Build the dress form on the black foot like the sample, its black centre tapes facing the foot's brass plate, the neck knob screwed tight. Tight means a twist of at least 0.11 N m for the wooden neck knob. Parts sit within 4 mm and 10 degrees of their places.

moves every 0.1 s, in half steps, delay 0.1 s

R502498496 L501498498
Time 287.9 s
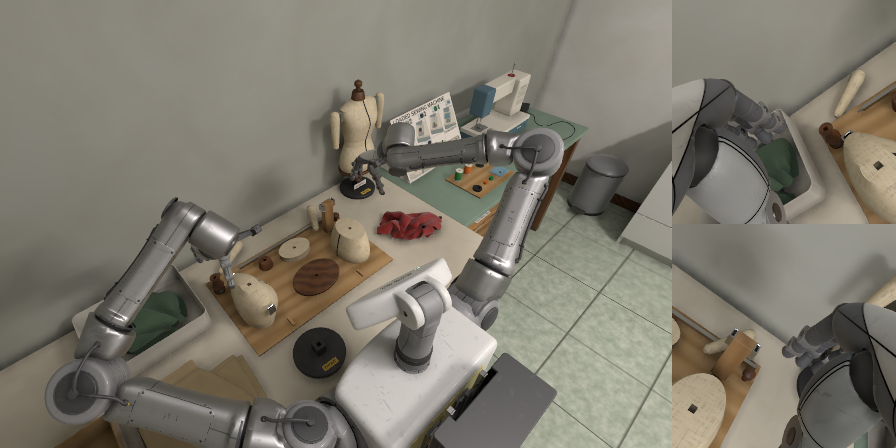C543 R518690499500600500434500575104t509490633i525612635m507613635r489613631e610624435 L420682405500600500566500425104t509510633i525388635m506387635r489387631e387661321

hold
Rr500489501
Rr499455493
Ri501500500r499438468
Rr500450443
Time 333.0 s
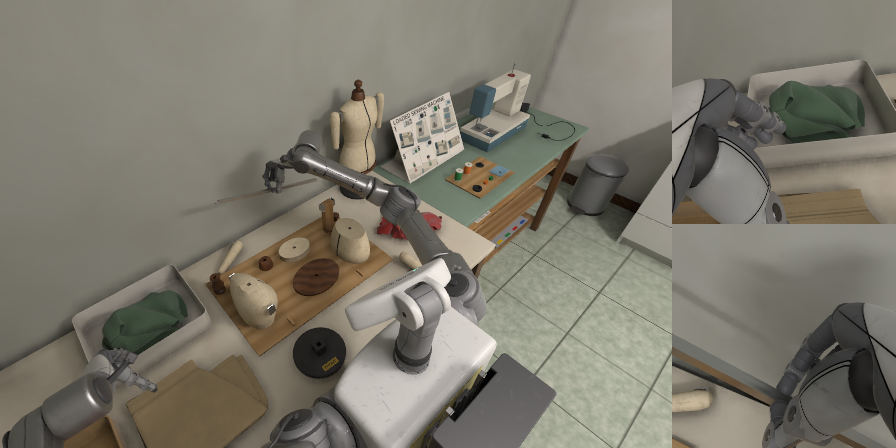C543 R435703510471591470430502572000t518541622i520562623m507549568r489547560e543695477 L379703350523591535583500444104t509510633i525388635m506387635r489387631e426645240

R477432426484492512500t500508497
R477430426484492512500
R477430426484492512500
R477432426484492512500
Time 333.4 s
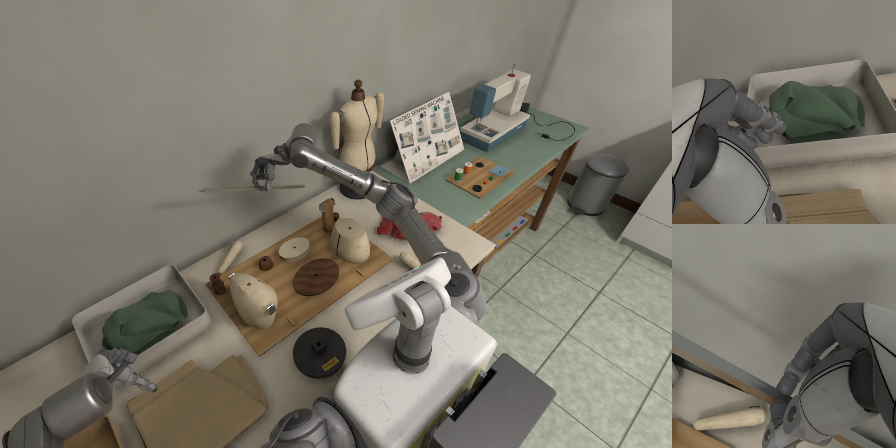C543 R429689494465584459426503568000t518541622i520562623m507549568r489547560e540691476 L379703350523591535583500444104t509510633i525388635m506387635r489387631e426645240

R477434430484494512500
R480440437484494512500
R483448443487494511500
R488458455491496509500
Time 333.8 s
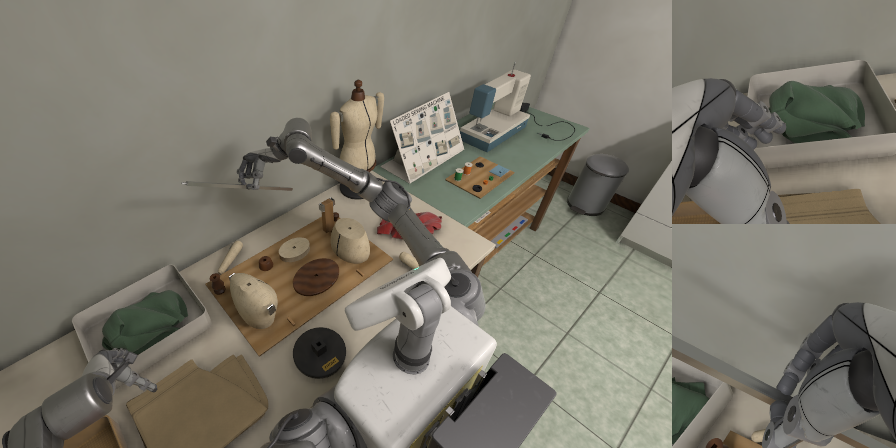C543 R423676480461576449423504564000t518541622i520562623m507549568r489547560e535689474 L379703350523591535583500444104t509510633i525388635m506387635r489387631e426645240

R490468467493498505500
R496480482
hold
R504498500499498502500
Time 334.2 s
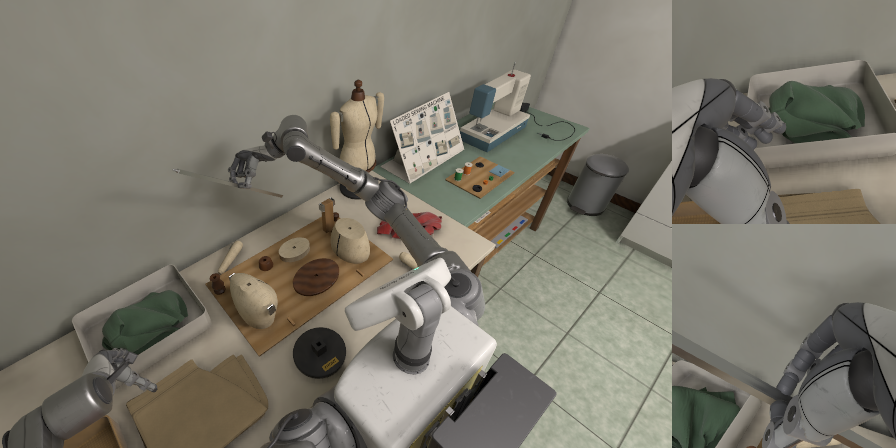C543 R420669472459572444422504562000t518541622i520562623m507549568r489547560e532687473 L379703350523591535583500444104t509510633i525388635m506387635r489387631e426645240

hold
R504498500
B499500499
B494501491
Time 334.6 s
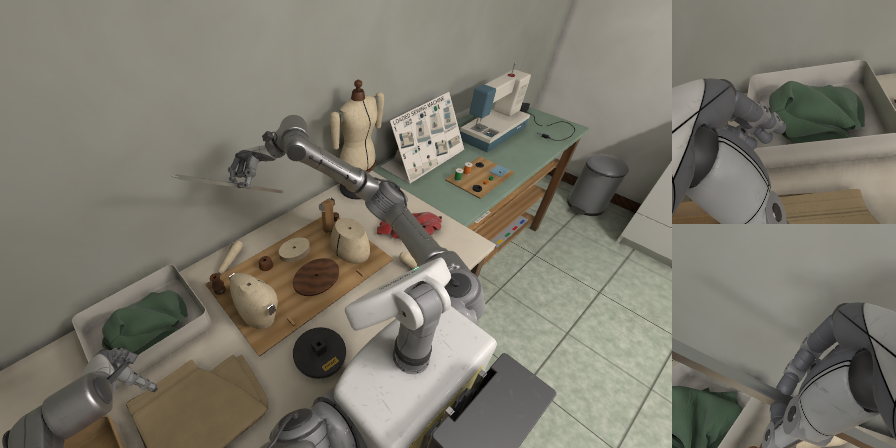C543 R421669472459571443421504561000t518541622i520562623m507549568r489547560e532687473 L379703350523591535583500444104t509510633i525388635m506387635r489387631e426645240

B485502477
B474503460
B464505446
B456506435
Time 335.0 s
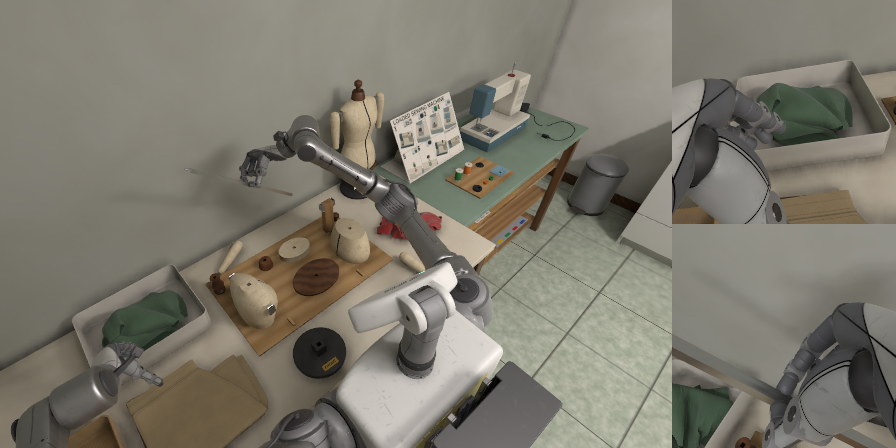C543 R432670475456572446425504566000t518541622i520562623m507549568r489547560e544687469 L383704355526591534580500440104t509510633i525388635m506387635r489387631e424645242

B453507429
B452507427
B454507430
B459506437
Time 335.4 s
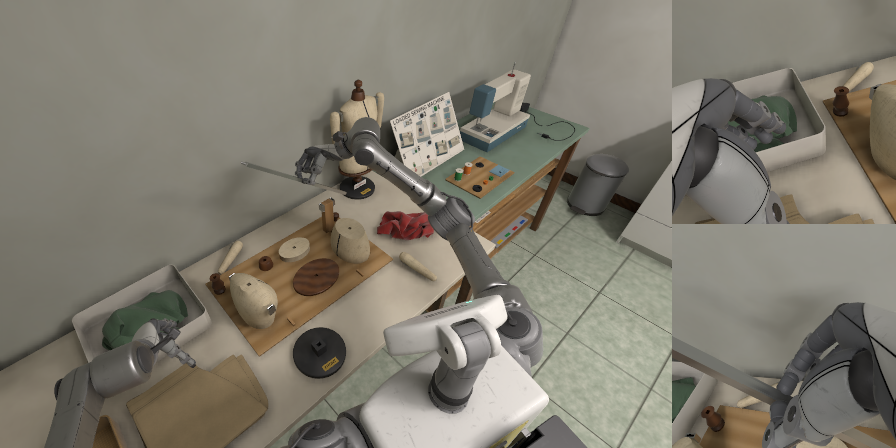C543 R473669475446571455439504579000t518541622i520562623m507549568r489547560e580687449 L402703367531591528566500425104t509510633i525388635m506387635r489387631e419645249

B467505449
B477503464
B488502481
hold
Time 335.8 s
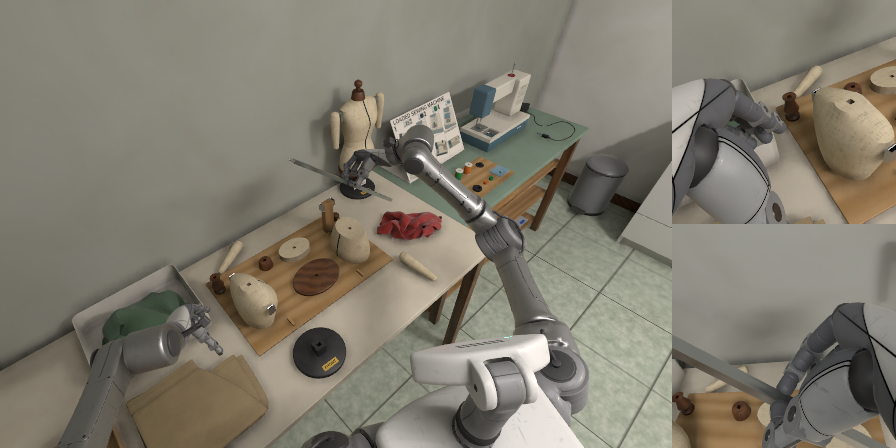C543 R503669471440571464452504588000t518541622i520562623m507549568r489547560e605687429 L417703375535591523554500416104t509510633i525388635m506387635r489387631e415645256

hold
hold
hold
hold
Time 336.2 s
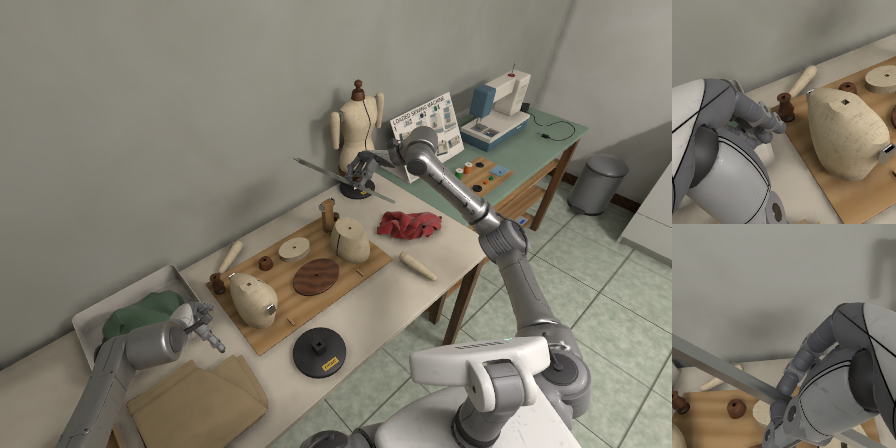C543 R504670472440571464453504588000t518541622i520562623m507549568r489547560e607687427 L417704377536591522554500416104t509510633i525388635m506387635r489387631e415645257

hold
hold
R495508479497500505500
R489518453493498512500
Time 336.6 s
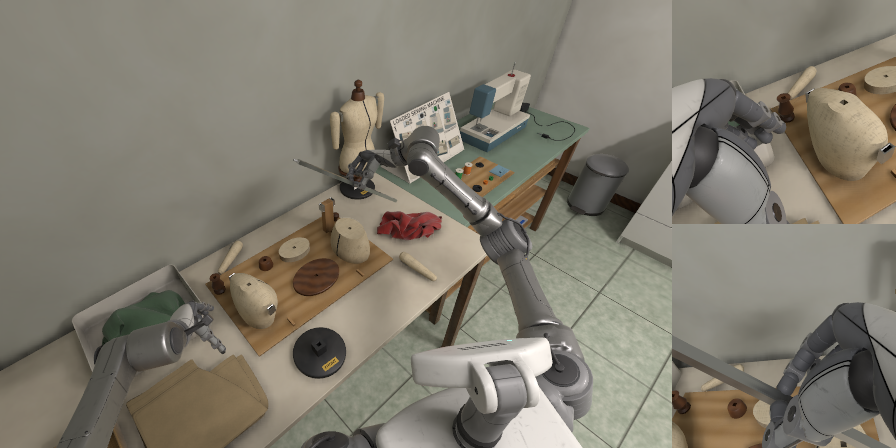C543 R505669471440572465453504588000t518541622i520562623m507549568r489547560e607687427 L418703376536591523554500416104t509510633i525388635m506387635r489387631e415645257

R484530430489496519500
R479534418486496522500
R474540410485496524500
R470542408484496525500
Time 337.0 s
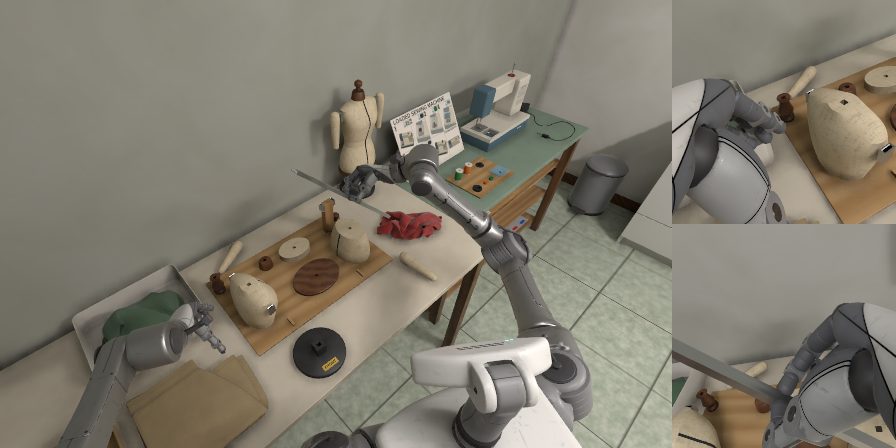C543 R501674459433562459451504587000t518541622i520562623m507549568r489547560e610699427 L418703376536591523554500416104t509510633i525388635m506387635r489387631e415645257

R473542408484494525500
R473540408484494525500
R473540408485494524500
R471542407485496524500
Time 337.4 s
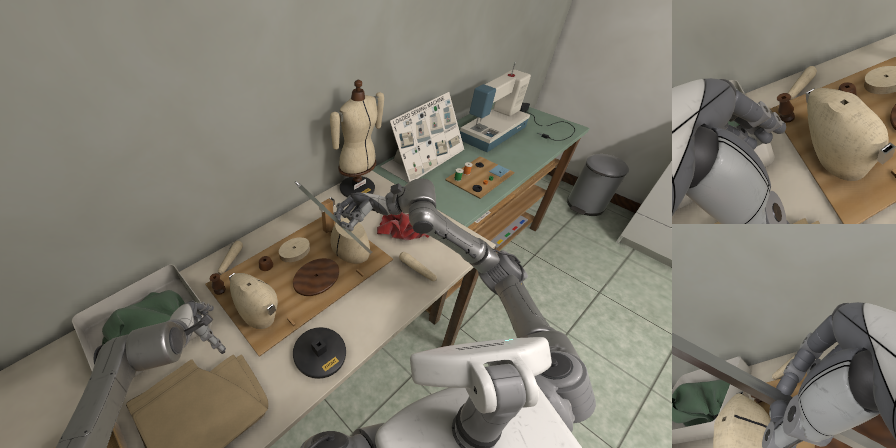C543 R494682440425545452448505585000t518541622i520562623m507549568r489547560e611718423 L417703376536591523554500416104t509510633i525388635m506387635r489387631e415645257

R473540408486496526500
R471538407486496526500
R470528406484494525500
R469520403484494525500
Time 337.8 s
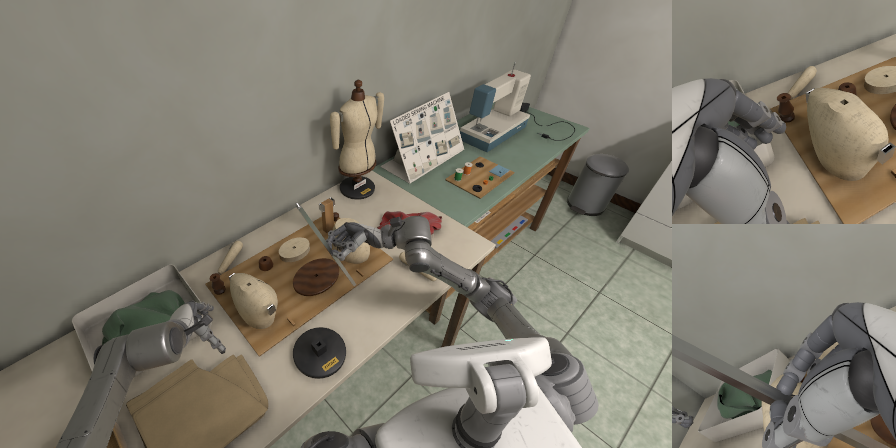C543 R487691418419523446445504583000t518541622i520562623m507549568r489547560e604743411 L417703376536591523554500416104t509510633i525388635m506387635r489387631e415645257

R469510403484494525500
R471502407485496524500
R476496419488496521500e450558438
R480498432490496518500e475536459
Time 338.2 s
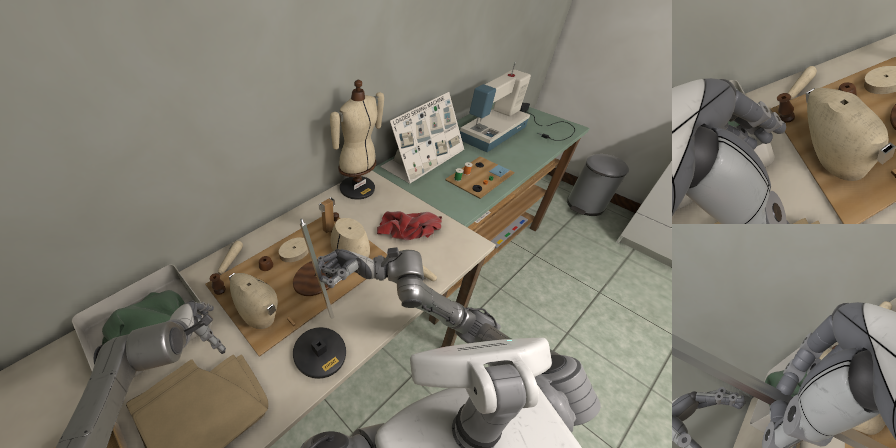C543 R481692401419505442442503581000t518541622i520562623m507549568r489547560e595756400 L417703376536591523554500416104t509510633i525388635m506387635r489387631e415645257

R489510458493498512500e500520479
R495518479e514512492
R501516494e511506497
R502504496499498502500e504500500
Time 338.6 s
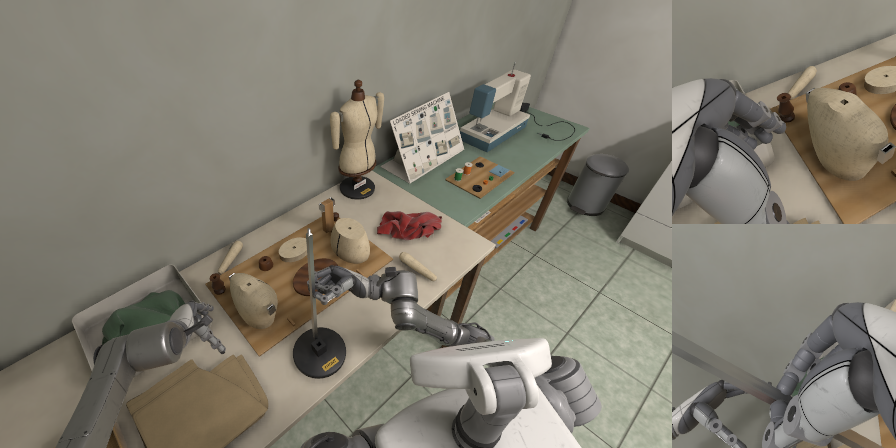C543 R477693392419495441441502581000t518541622i520562623m507549568r489547560e592762394 L417703376536591523554500416104t509510633i525388635m506387635r489387631e415645257

hold
R503498499500500500500
R503498499
R503500499498500499500
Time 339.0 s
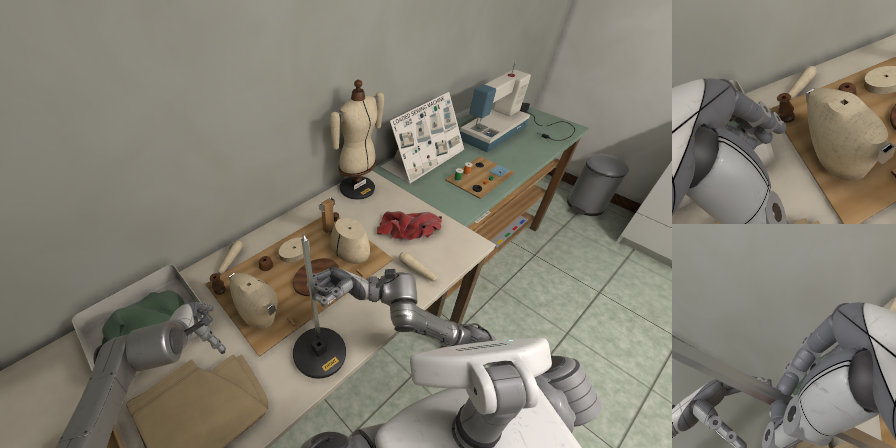C543 R477694392420495441440502580000t518541622i520562623m507549568r489547560e593762394 L417703376536591523554500416104t509510633i525388635m506387635r489387631e415645257

R502502496496502500500
R502504496494502499500e500504496
R502504496495502497500e507498504
R504504497496502498500e510494510
